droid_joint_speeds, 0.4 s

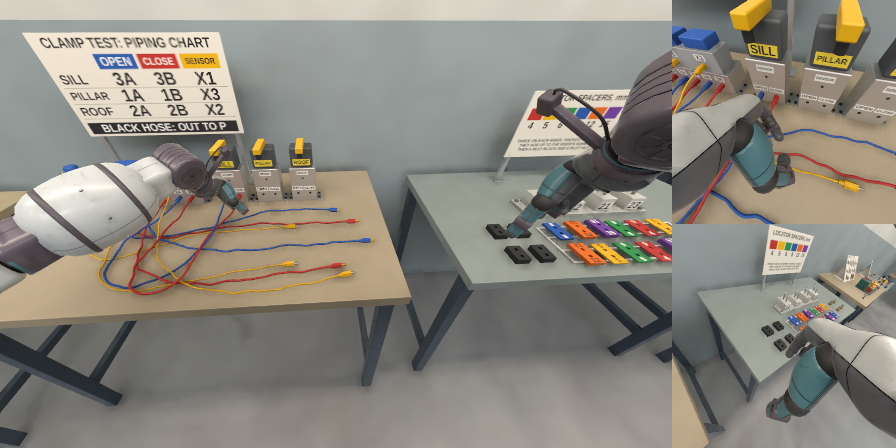R joints 126 83 -81 139 69 -104 114, 540 -392 258, 14 17 -98, 50 -86 -7, 60, tips 22 3 153, 21 113 154, 9 54 92. L joints 95 51 -66 93 60 -68 84, 862 249 74, 3 -49 -87, -83 -50 25, 13, tips 24 -35 134, 26 -82 135, 9 -54 93. Torso joints 420. Base. Head -4 40. Camera 227 -6 532, 76 -5 -64, -7 -100 0

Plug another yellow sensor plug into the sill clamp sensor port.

[0.00, 0.00, 0.00, 0.00, 0.00, 0.00, 0.00, 0.49, 0.000, 0.000, 0.000, 0.000, 0.000, 0.000, 0.000, 0.000, 0.000, -0.04, -0.06, -0.06, 0.13, -0.18, 0.23, -0.44, 0.89, 0.000, 0.000, 0.000, 0.000, 0.000, 0.000, 0.000, 0.000, 0.000, 0.000, 0.000, 0.000, 0.000, 0.00, 0.00]
